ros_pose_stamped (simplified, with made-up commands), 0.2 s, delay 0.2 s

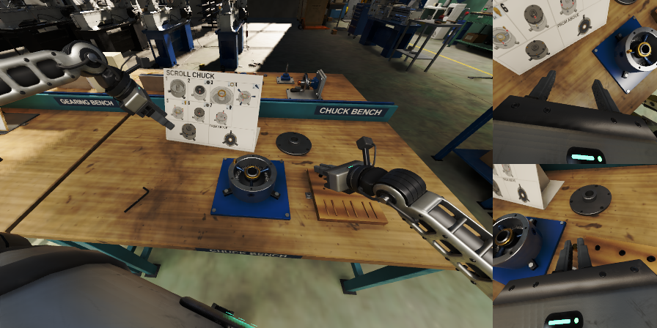R 514 -86 107, 63 52 -58, 64 -77 0, 11. L 468 415 208, 40 -30 -86, -61 -80 0, 70. Base. Head 19 47. Camera 116 25 493, 65 22 -73, 32 -95 0
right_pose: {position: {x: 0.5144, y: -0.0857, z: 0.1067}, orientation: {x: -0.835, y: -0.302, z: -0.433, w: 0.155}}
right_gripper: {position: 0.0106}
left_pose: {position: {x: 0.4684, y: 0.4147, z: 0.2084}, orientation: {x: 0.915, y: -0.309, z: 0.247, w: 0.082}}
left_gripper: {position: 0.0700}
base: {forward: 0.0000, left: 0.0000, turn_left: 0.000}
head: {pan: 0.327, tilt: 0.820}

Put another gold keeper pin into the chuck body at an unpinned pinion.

right_pose: {position: {x: 0.5074, y: 0.0069, z: 0.1275}, orientation: {x: -0.822, y: -0.336, z: -0.425, w: 0.173}}
right_gripper: {position: 0.0000}
left_pose: {position: {x: 0.4683, y: 0.4147, z: 0.2083}, orientation: {x: 0.915, y: -0.309, z: 0.247, w: 0.082}}
base: {forward: -0.0002, left: 0.0000, turn_left: 0.000}
head: {pan: 0.326, tilt: 0.818}
